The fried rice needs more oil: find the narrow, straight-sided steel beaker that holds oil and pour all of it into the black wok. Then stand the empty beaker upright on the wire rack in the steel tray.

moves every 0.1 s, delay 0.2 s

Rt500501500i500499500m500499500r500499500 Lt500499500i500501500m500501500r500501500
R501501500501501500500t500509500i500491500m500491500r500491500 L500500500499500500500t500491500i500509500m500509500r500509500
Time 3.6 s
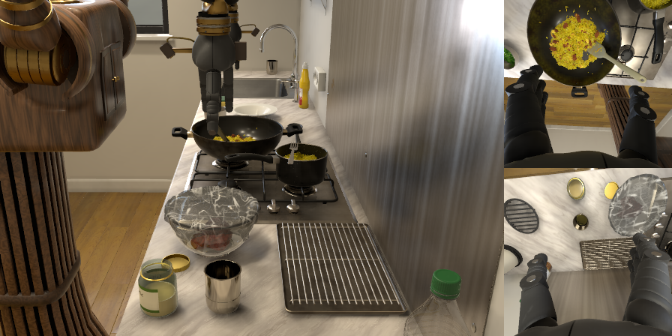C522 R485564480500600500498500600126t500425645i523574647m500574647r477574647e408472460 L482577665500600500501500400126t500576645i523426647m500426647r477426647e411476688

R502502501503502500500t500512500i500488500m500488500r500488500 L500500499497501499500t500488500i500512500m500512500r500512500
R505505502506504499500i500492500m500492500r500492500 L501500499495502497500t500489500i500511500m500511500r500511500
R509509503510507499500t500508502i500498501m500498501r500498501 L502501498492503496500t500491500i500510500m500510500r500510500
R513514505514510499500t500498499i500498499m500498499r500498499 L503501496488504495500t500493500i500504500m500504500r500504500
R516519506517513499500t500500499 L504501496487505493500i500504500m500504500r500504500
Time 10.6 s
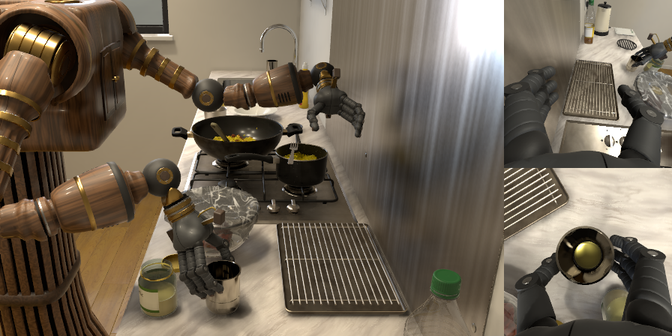C522 R486646471549584477457500410067t500455645i523538646m500540647r477538646e379606450 L556595569506538408400500493096t500557645i523444647m500444647r477444647e468589626

Rt500535490i500479496m500473495r500481496
hold
R500498500
R500495500
R502484502500499500500
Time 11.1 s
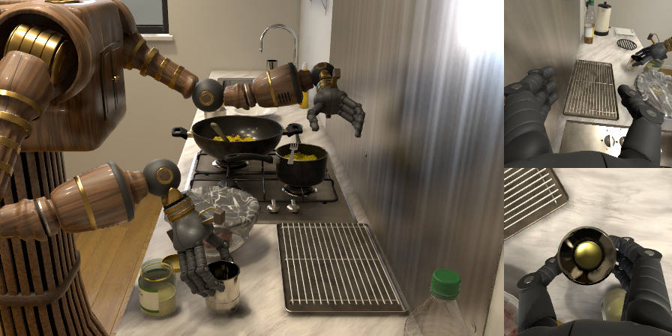C522 R486646471549584477457500410064t500457645i523535646m500539647r477534646e379606449 L556595569506538408400500493096t500557645i523444647m500444647r477444647e468589626

R506472504500498500500
R517466511500494500500
R531465521500490500500
R540469528500487500500
R545474532500486500500 L501500501
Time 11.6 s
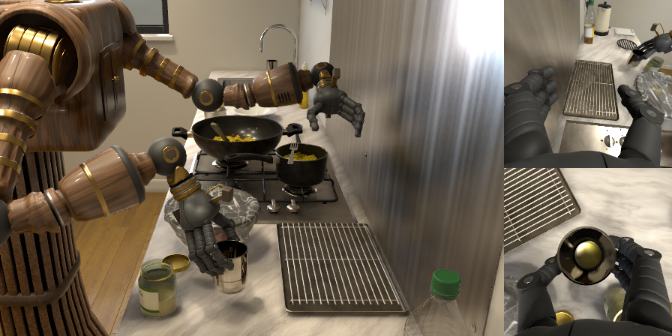C522 R493632476551584481466500406064t500457645i523535646m500539647r477534646e390609451 L556595568506538408400500493096t500557645i523444647m500444647r477444647e468589626

R545477533500485500500
R544478533500485499500
R544479533500486499500
R543479534500486500500
R541478536500486500500
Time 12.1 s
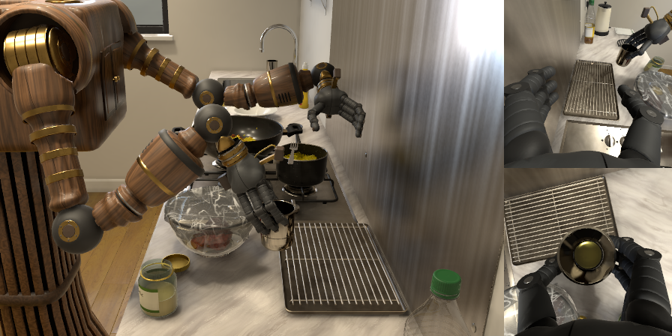C522 R519619495554584496493500400064t500457645i523535646m500539647r477534646e421623484 L556595569506538408400500493096t500557645i523444647m500444647r477444647e468589626

R540478538500486499500
R537477540500487499500
R533475541500489499500
R530475544500491499500
R527476546500493499500
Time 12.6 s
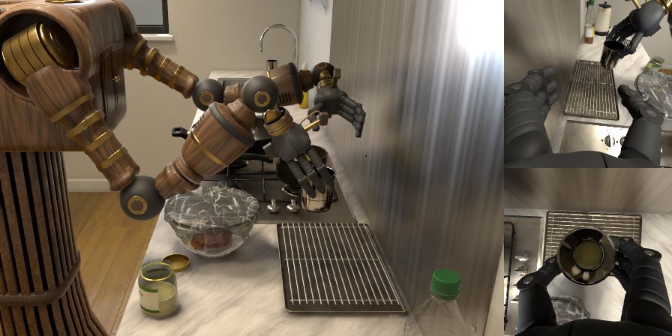C522 R540607517553584510518500402064t500457645i523535646m500539647r477534646e446616510 L556595569506538408400500493096t500557645i523444647m500444647r477444647e468589626

R524478546500495500500
R521481544500497500500
R517486538
R513490530
R508493520
